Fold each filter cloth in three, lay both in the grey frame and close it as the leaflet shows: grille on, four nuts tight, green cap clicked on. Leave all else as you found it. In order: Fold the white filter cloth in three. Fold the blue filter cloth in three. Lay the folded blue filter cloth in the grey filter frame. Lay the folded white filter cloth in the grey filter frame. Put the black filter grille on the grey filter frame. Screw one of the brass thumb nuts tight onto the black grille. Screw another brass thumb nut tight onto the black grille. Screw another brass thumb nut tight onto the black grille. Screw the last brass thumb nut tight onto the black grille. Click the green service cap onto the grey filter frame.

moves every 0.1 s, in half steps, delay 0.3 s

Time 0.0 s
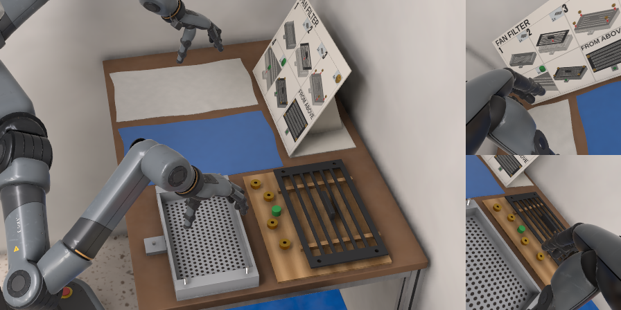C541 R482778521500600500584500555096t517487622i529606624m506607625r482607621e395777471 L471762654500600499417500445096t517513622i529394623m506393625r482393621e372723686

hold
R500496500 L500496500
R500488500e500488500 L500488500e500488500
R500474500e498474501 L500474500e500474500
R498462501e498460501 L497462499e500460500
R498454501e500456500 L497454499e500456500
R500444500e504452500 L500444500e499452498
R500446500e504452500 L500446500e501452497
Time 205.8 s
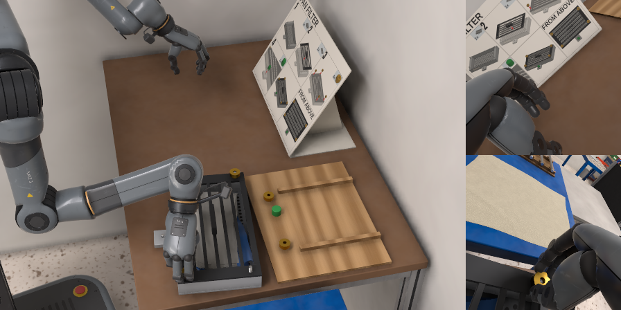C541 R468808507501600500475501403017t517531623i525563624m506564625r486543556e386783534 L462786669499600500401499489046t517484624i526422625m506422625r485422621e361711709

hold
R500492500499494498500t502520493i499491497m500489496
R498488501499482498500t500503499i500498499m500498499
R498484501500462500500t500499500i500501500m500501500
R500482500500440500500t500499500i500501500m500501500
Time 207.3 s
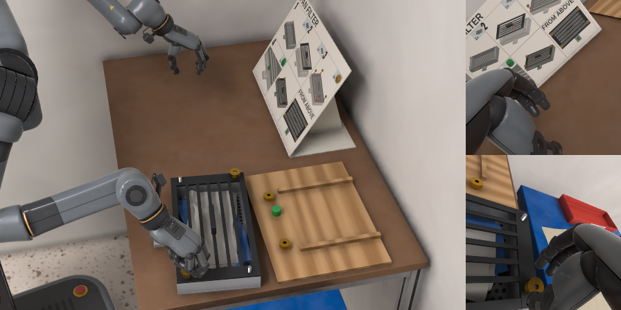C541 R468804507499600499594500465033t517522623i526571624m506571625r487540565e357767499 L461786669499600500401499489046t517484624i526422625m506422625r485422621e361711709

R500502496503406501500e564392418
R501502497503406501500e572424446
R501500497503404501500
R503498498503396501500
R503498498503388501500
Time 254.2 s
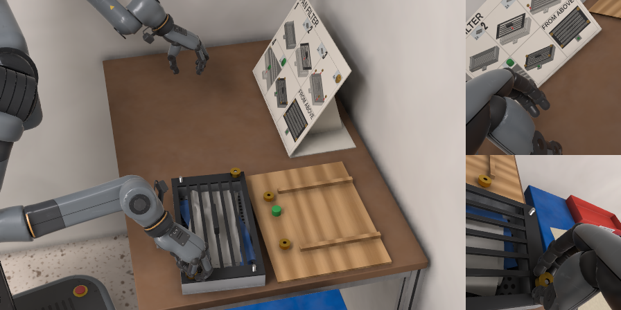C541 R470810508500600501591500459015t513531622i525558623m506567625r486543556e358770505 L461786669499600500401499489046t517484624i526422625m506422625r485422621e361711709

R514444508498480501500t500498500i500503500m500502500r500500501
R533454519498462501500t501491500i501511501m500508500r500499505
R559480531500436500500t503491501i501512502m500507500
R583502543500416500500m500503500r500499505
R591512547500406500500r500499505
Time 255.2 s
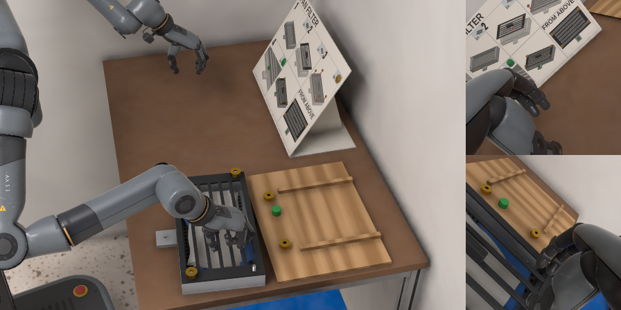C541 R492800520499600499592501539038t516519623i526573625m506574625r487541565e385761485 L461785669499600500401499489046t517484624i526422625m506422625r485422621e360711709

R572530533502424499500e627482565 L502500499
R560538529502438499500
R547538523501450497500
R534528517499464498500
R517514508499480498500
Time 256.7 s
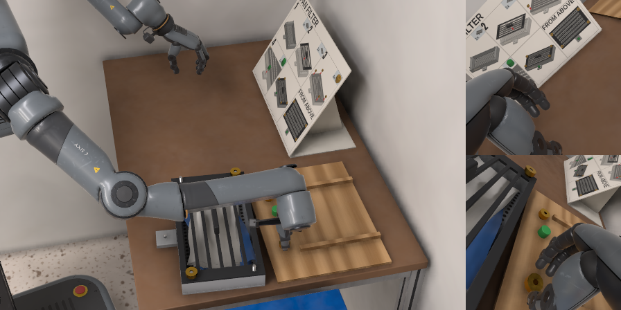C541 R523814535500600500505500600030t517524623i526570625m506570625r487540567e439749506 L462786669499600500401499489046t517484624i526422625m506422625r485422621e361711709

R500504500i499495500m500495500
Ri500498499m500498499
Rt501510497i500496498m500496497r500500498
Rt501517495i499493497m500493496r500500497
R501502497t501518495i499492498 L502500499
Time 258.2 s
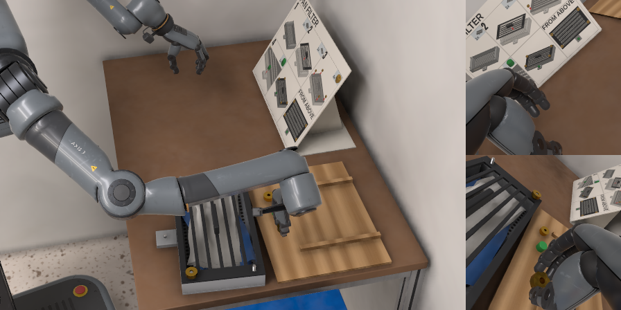C541 R520799531501600500482500598018t517529623i525563624m506563624r487541559e440744503 L461785669499600500401499489046t517484624i526422625m506422625r485422621e361711709

R457504449499420503500e505464481
R463508455501436502500e496466472
R472510466501454502500e494474475
R485508483498476501500e497486488 L502500499
R495502496498492501500
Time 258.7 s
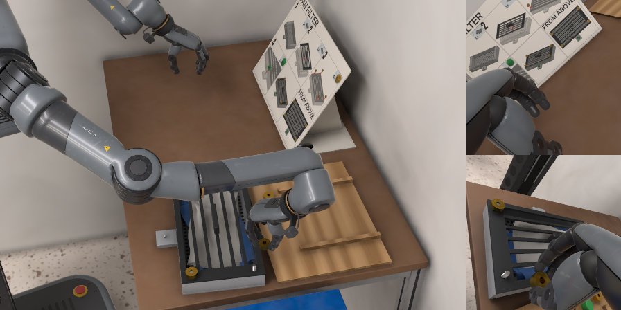C541 R509799518501600500413500549018t517529623i525563624m506563624r487542557e447735504 L462786670499600500401499489046t517484624i526422625m506422625r485422621e360711709

hold
L498500501
hold
Re499512503
Re493522504
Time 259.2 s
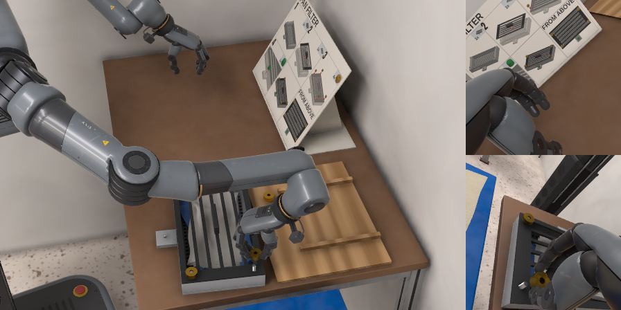C541 R505800513500600500404500528018t517529623i525563624m506563624r487542557e446731501 L462786669499600500401499489046t517484624i526422625m506422625r485422621e361711709

R501500502e494526509
Re494520509
R500500500
hold
hold
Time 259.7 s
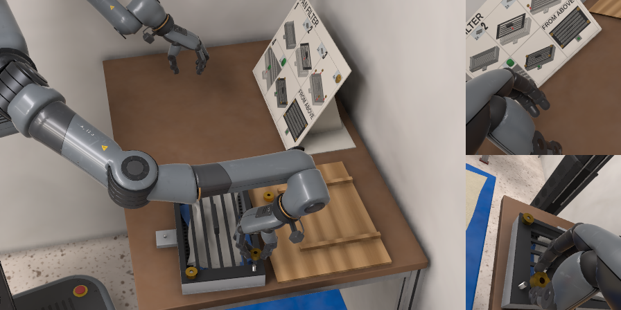C541 R505800513500600500404500529018t517529623i525563624m506563624r487542557e445735502 L462786669499600500401499489046t517484624i526422625m506422625r485422621e360711709

R496514493
R493524488e499494494
R493520488
hold
hold
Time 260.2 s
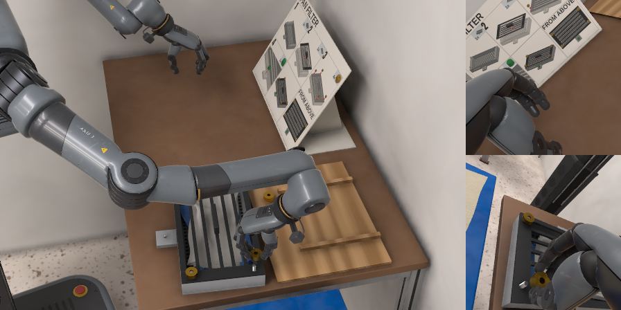C541 R505801512500600500404500529018t517529623i525563624m506563624r487542557e445736502 L462786669499600500401499489046t517484624i526422625m506422625r485422621e360711709

hold
R501498502
R501504502
R500510500
R500512500
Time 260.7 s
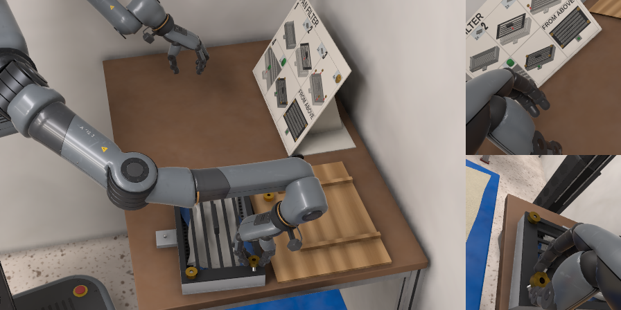C541 R504804511500600500404500529018t517529623i525563624m506563624r487542557e445735502 L462786669499600500401499489046t517484624i526422625m506422625r485422621e361711709

R501510502e504494502
R501510502e505494504
R500510500e505496504
R500510500
hold
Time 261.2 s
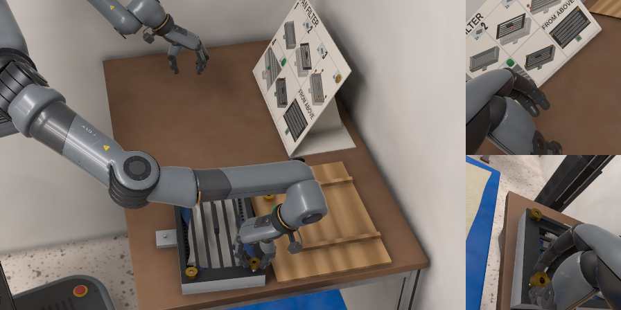C541 R505806511500600500404500529018t517529623i525563625m506563624r487542557e445736503 L462786669499600500401499489046t517484624i526422625m506422625r485422621e361711709

hold
hold
R501504502500522500500t503520494i499489497m500490496
R501504502500548500500t504530488i499484494m500485493
R500504500502574499500t504531488i499483494m500484493
R501506502502594499500t504532487i499482494m500483493
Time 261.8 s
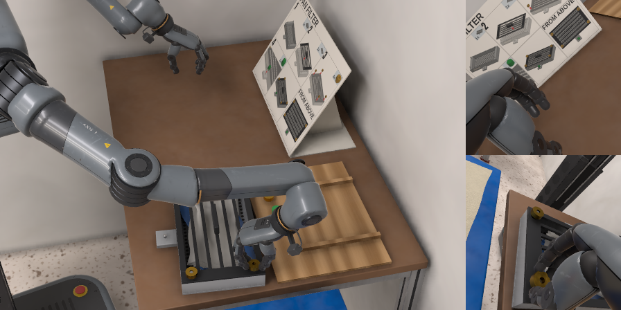C541 R504807511500600500404500529018t517529623i525563625m506563624r487542557e446735504 L461786669499600500401499489046t517484624i526422625m506422625r485422621e361711709

R499506503500606500500r500501499 L500500500
R499506503500608500500e429488419
R499506503502608499500
R499508503502608499500
R499508503503608501500
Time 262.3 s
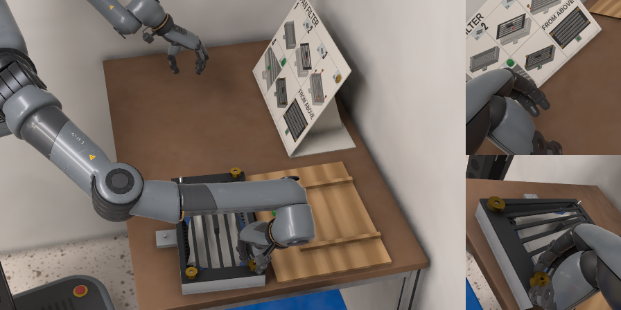C541 R504807511500600499446501584017t517529623i525562625m506562624r486542557e437736492 L461786669499600500401499489046t517484624i526422625m506422625r485422621e361711709

R498508501503604501500t504534486m500485493e440438448
R497508502502584499500
R497508502500564500500
R497508502501554502500
R494510499501550502500 L503500498
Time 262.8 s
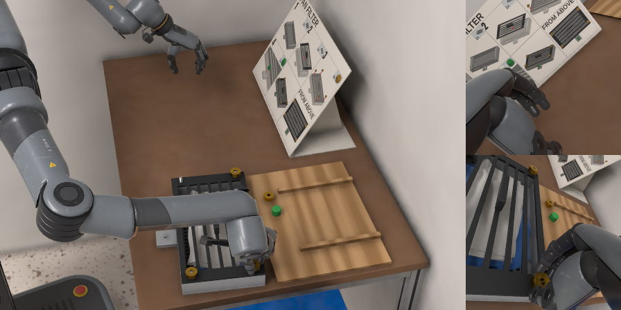C541 R505807511500600499541500591017t517528623i525561625m506562624r486543556e418725473 L461785669499600500401499489046t517484624i526422625m506422625r485422621e360711709

R494510499501546502500e498464497
R494508501501542502500t507534486i499485494e483504492 Le502502499
R493508504503542501500
R493508504503548501500
R493508504500558500500
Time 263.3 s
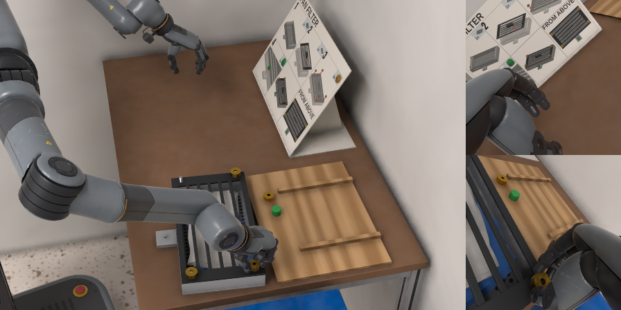C541 R505807511500600499580500559017t515529623i525561624m506563624r486543556e416710471 L461786670499600500401499489046t517484624i526422625m506422625r485422621e361711709

R495508503498580501500
R494506501500598500500e460626527
R495506503500606500500t508532486m500482492 L499500503
R495506503500608500500
R495504503500608500500e536582565
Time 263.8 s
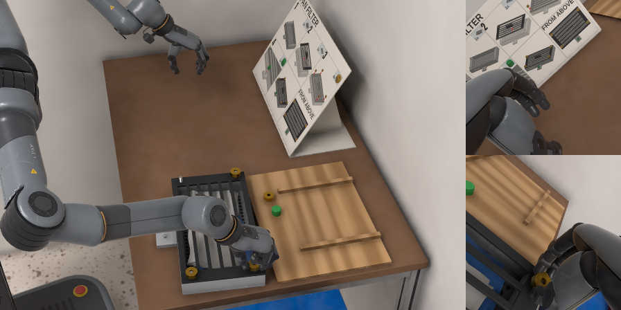C541 R505808511500600500599500511016t515530623i525561624m506564625r486543556e404730469 L462786669499600500401499489046t517484624i526422625m506422625r485422621e361711709

R495504503501608502500t506531487i499482493
R495504503499608503500
R495504503499606503500e560554590
R495504503501606502500t502530487i498481493
R493504504501594502500e559516569
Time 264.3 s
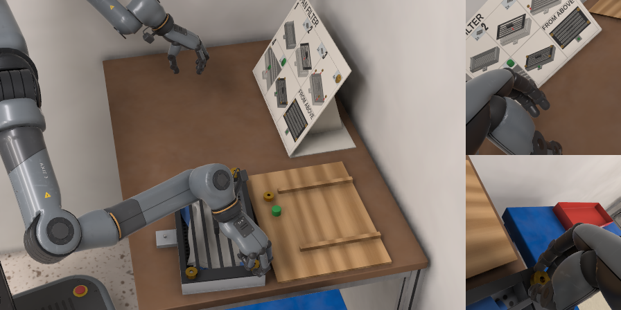C541 R504808511501600501563500423016t519531623i525563625m506563625r486543556e409754484 L462785669499600500401499489046t517484624i526422625m506422625r485422621e360711709

R493504504499554503500e540496530
R493504504499520503500
hold
hold
R493502504501492502500t500521493i499487496m500489496
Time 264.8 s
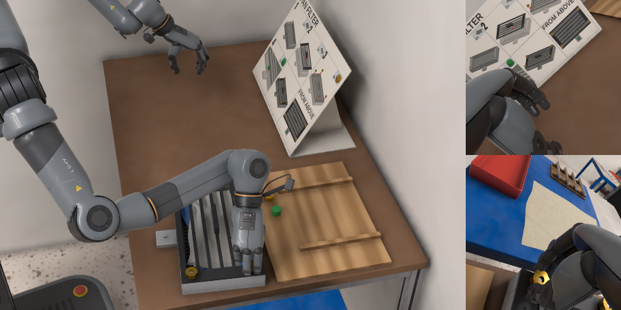C541 R504808511501600500487500401016t520531623i525563625m506563624r486543556e423762502 L462786669499600500401499489046t517484624i526422625m506422625r485422621e360711709

R493500504501482502500t500505499i500497499m500497499
R493496504501464502500t500499500i500501500m500501500
R493492504500440500500t500499500i500501500m500501500
R495488503500414500500t499498500i500501500m500501500e453462421
R498486501502396499500t499498499i500500499m500502499e444442405
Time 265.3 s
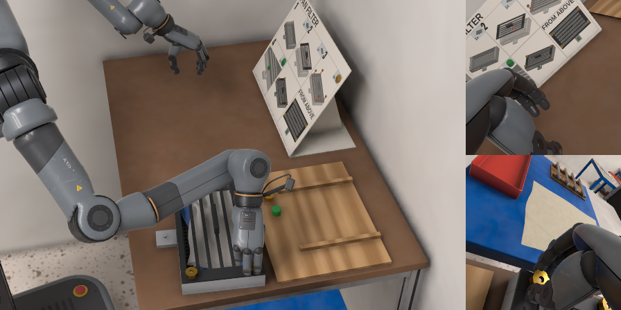C541 R504808511500600500491500400018t521530623i525564625m506563625r486543556e422761501 L462786669499600500401499489046t517484624i526422625m506422625r485422621e360711709

R498492501502386499500t499494500i500503499m500507499r500499502e439430409
R498496501500386500500t498494500i500504499m500508499r500499505e440422419
R498498501502386499500t497495500m500506500r500499506
R500500500503386501500i500501500m500502501r500499505
R499500498503388501500t498499500m500499500r500499505e495392458
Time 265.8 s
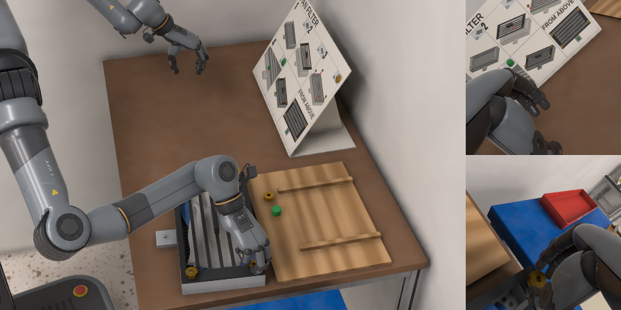C541 R504806511500600500566500425025t520526623i525569625m506567624r486543556e410750481 L461785669499600500401499489046t517484624i526422625m506422625r485422621e360711709

R501500497503392498500m500499500r500499504
R502500496503420498500r500499503
R503498498502450499500
R502498499502462499500
R500498496500466500500
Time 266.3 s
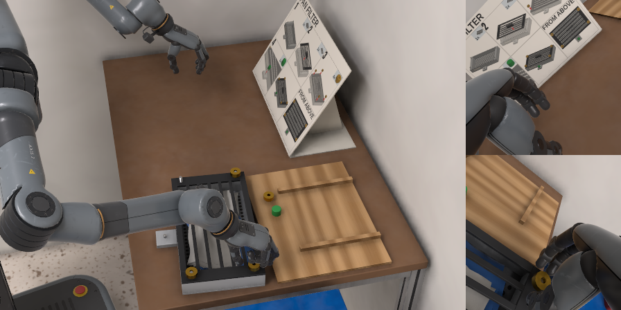C541 R503806512499600499598501521034t517522623i526572625m506572624r487541565e406723468 L461785669499600500401499489046t517484624i526422625m506422625r485422621e360711709

R502498492500468500500
R503498493500466500500
R502500499500458500500
R499500503501448502500
R498498501501442502500 L499500498
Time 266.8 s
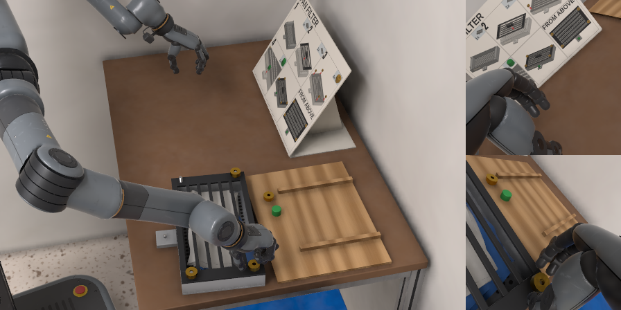C541 R504806511500600500582500557034t517522623i526572625m506572624r487540566e417705472 L461786669499600500401499489046t517484624i526422625m506422625r485422621e360711709

R500498500500438500500
R503500501500420500500
R503500501500400500500
R503500501498388501500
R503502501498386501500
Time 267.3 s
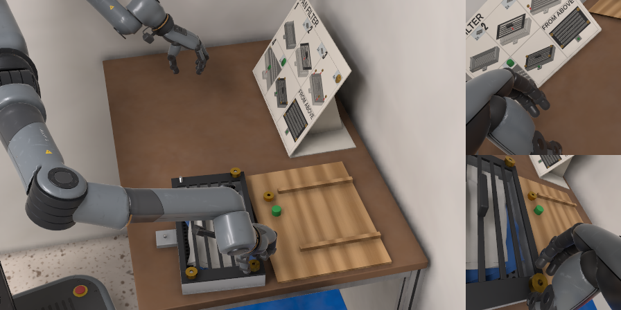C541 R504805511501600500547500589034t517522623i526572625m506572624r487540566e418718472 L461785669499600500401499489046t517484624i526422625m506422625r485422621e360711709

R503500501498386501500e589522586 L499500503
R503500501498384501500
R503500498496384500500
R502506499496390500500
R501504497496424500500
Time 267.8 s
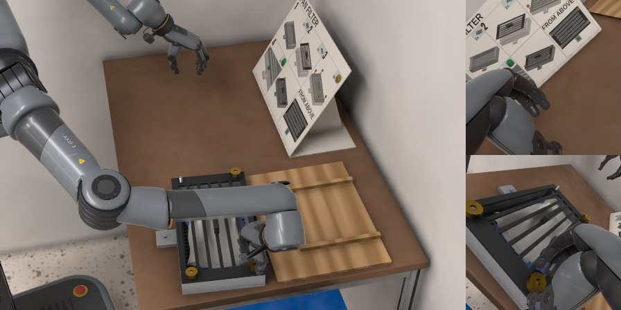C541 R505806511501600502450499587034t517522623i526572625m506572624r487540566e436733489 L462786669499600500401499489046t517484624i526422625m506422625r485422621e360711709

R500502496 L501500497
hold
hold
hold
hold
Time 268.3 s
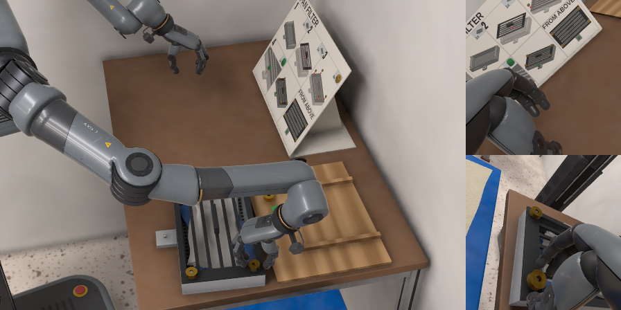C541 R505806512500600501404500527034t517522623i526572625m506572624r487540566e446734504 L462786670499600500401499489046t517484624i526422625m506422625r485422621e360711709

hold
hold
R501500502500498500500 L498498501
hold
hold
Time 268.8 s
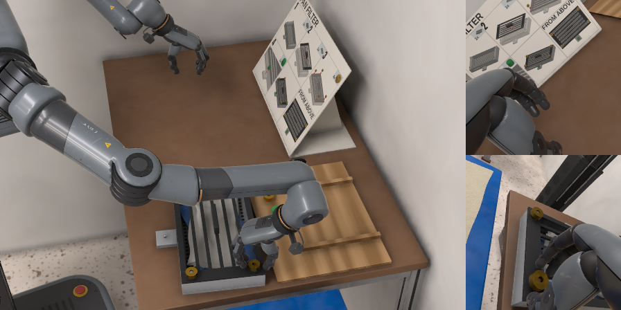C541 R505807511500600500404500528034t517522623i526572625m506572624r487540566e446735504 L462786669499600500401499489046t517484624i526422625m506422625r485422621e361711709

hold
R497506502t500503500i500496500m500496500
R495512503t500504500i500495500
R495510503i500495500m500496500
R497506502500502500500t500503500i500495500m500496500
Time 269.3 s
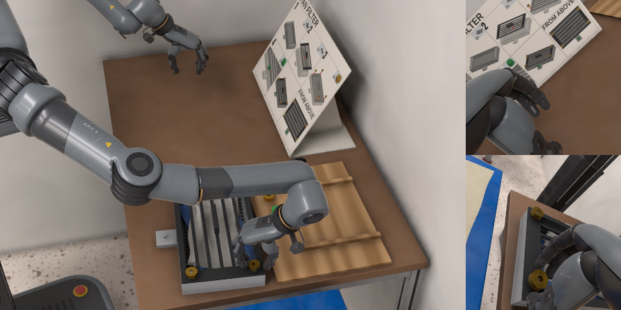C541 R505807511500600500404500527034t517522623i526572625m506572624r487540566e446735504 L461786670499600500401499489046t517484624i526422625m506422625r485422621e360711709

R498502501500508500500t500503500i500495500m500496500
R498500501500516500500i500499500m500496500
R500500500500530500500t500498500m500496500
R500502500500548500500m500496500
R498500501500574500500m500496500e474496458
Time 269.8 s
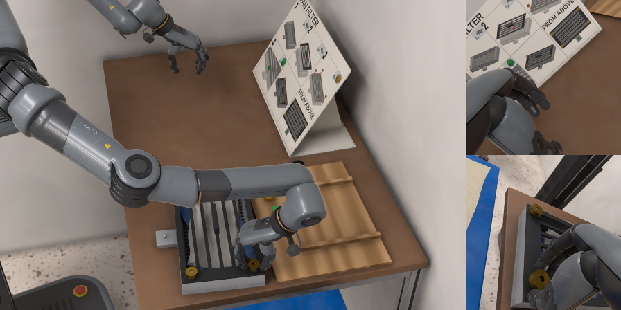C541 R504809512500600500405500531023t517526623i525565625m506565624r487540566e446736504 L461786670499600500401499489046t517484624i526422625m506422625r485422621e360711709

R497500499502594499500m500495500 L501500497
R496498498502602499500m500495500
R494498499502604499500m500495500
R496498500502604499500t501513497i499494498m500495497r500500499e423472421
R496500500503604501500t503526493i499487496m500490494r500500497 L498500501
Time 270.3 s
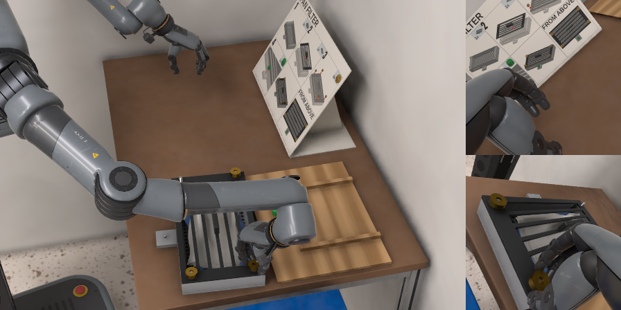C541 R504809512500600500442501581023t516523623i525565625m506559625r487540566e440735495 L462786669499600500401499489046t517484624i526422625m506422625r485422621e360711709

R496500500503604501500t505536487i499483494m500484490
R494500501500602500500t505533488i499487496r500500497e443426450
R492500503500584500500t505533487i499486495m500481490r500500497
R492500505502562499500t505532488r500500497 L497500502
R492500505502548499500r500500497
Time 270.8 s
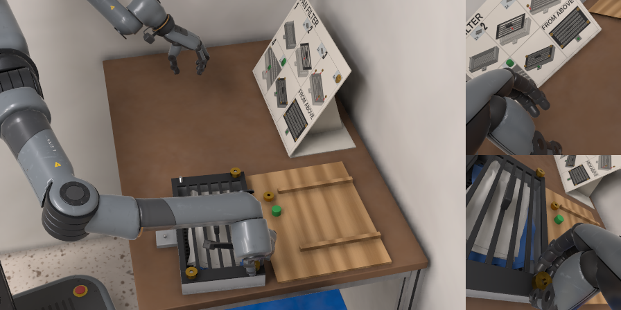C541 R505809512500600500535501594017t515527623i525561623m506559625r487540564e421727476 L462786669499600500401499489046t517484624i526422625m506422625r485422621e360711709

R489502502500544500500
R490500504501540502500t507532488r500501497
R488500507501534502500
R486502508501534502500e471526487
R487500510500538500500r500501499e453562482
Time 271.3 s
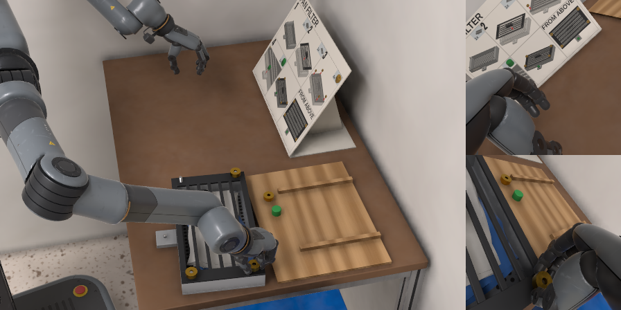C541 R505809511500600500578500562017t514528623i525561624m506560625r487540559e417710471 L462786669499600500401499489046t517484624i526422625m506422625r485422621e360711709

R491500508500544500500e446582484
R492500510500558500500e445600494
R494498509500582500500e448618511
R494498509500600500500e467620530 L498498504
R494498509499606498500t508531488i499485494m500479489r500501499e497606544
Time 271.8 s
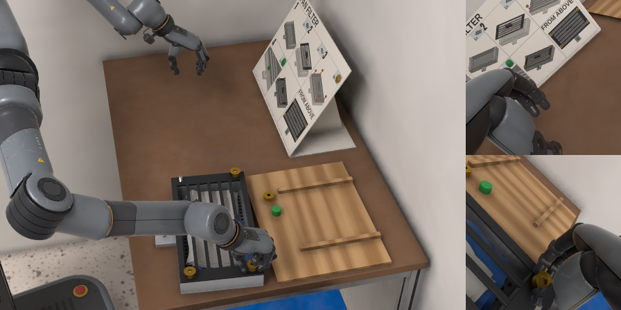C541 R504809511500600500596500529017t515528623i525561624m506560625r487542557e410718469 L462786669499600500401499489046t517484624i526422625m506422625r485422621e361711709

R495498510499606498500
R495496510500604500500
R496496512501604502500e551572574
R497496511499604503500t503529488i498482493e564554576
R497496511498604501500e568544583
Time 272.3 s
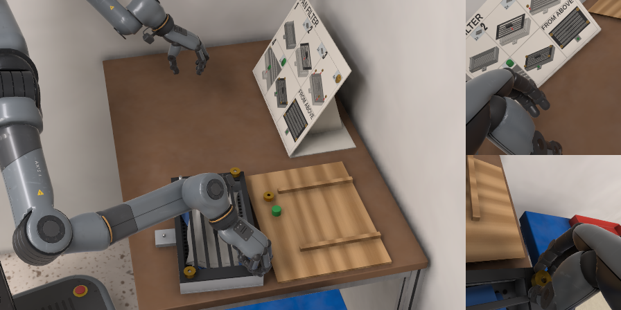C541 R504809511501600501581500441016t518529623i525563624m506560625r486543556e405746477 L462786669499600500401499489046t517484624i526422625m506422625r485422621e360711709

R499496510498606501500e564542592
R500496512501584502500t501529488e551530579
R498496513501542502500e526512542
R499496510
Rt500528489
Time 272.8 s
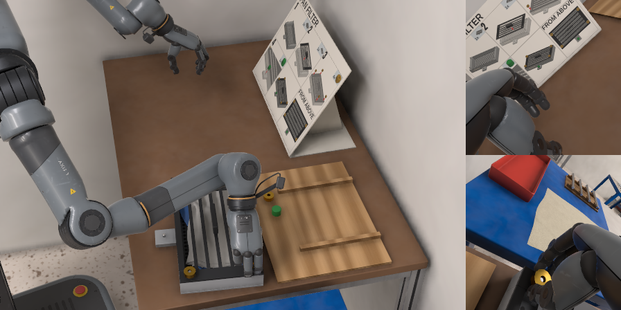C541 R503809511501600500497500400016t520530623i525563624m506560625r486543556e419761498 L461786669499600500401499489046t517484624i526422625m506422625r485422621e360711709

hold
R499494510500496500500t499516495i499489497m500488495
R499492510500490500500t500501500i500499500m500499500
R498490508500474500500t500499500i500501500m500501500
R498486508500452500500t500498500i500501499m500501499
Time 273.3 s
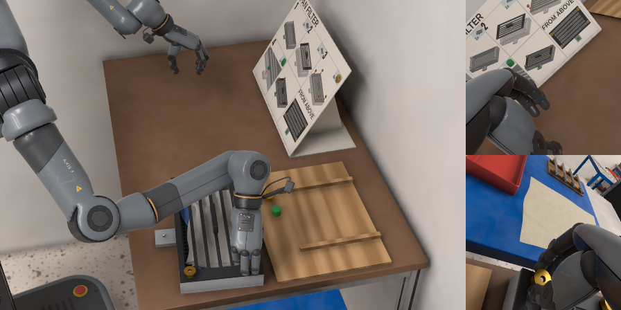C541 R503809511500600500486500401016t520530623i525564624m506560625r486543556e422762503 L461786669499600500401499489046t517484624i526422625m506422625r485422621e360711709

R500484507500428500500t500498500i500500499m500500499
R502484503502406499500t500497500i500500499m500500499e451454417 L502500499
R501488502502392499500t499493500i500505500m500508498r500499503e445436407 L502500499
R500492504500386500500t498495500i501506500m500508497r500499505e442424411
R498498504500386500500i500504500r500499505e446420425
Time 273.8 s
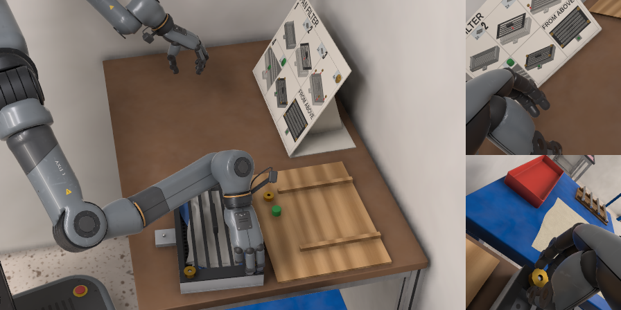C541 R503807512500600500528500404024t520527623i526569625m506565627r486543556e417760494 L461786669499600500401499489046t517484624i526422625m506422625r485422621e360711709

R498500501502386499500t498499500i500499500m500502500r500499505
R499502498502386499500m500499500r500499505
R499502498502384499500r500499504e509380461
R499500498502402499500m500499500r500499503
R501500494502434499500
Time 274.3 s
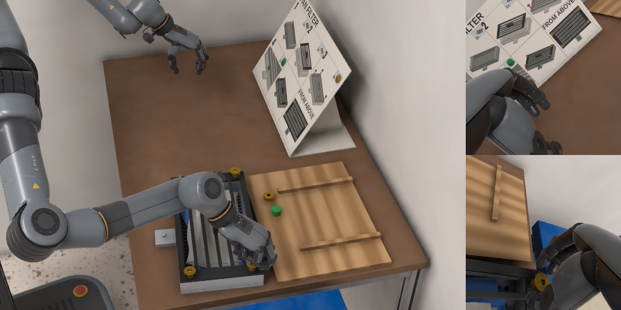C541 R503806513500600500598500478035t518522623i526572625m506573624r487541563e404740473 L461786670499600500401499489046t517484624i526422625m506422625r485422621e360711709

R502500496503458501500
R501500497501464502500
R500498493500466500500e539446518
R504498491499468498500
R500500496500466500500
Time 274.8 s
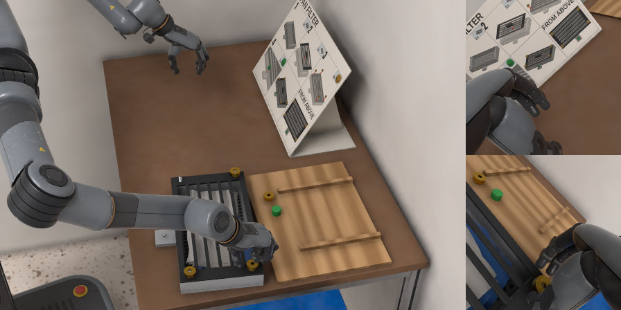C541 R503806513500600500589500546034t517522623i526571625m506572624r487540566e412712469 L462786669499600500401499489046t517484624i526422625m506422625r485422621e360711709

R500500500498456501500
R499500503500446500500
R499498503503440501500
R500498500501434502500
R504498500498416501500e539568532
